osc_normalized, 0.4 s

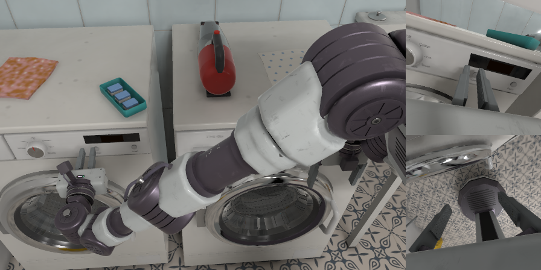R 316 19 737, 0 0 -100, 0 -100 0, 104. L 428 661 787, 100 5 0, 5 -100 0, 16. Camera -221 401 1457, 71 -5 -70, -7 -100 0

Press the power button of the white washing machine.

[-0.003, -0.001, -0.122, 0.000, 0.000, 0.000, -1.00, -0.001, 0.001, -0.125, 0.000, 0.000, 0.000, 0.69]
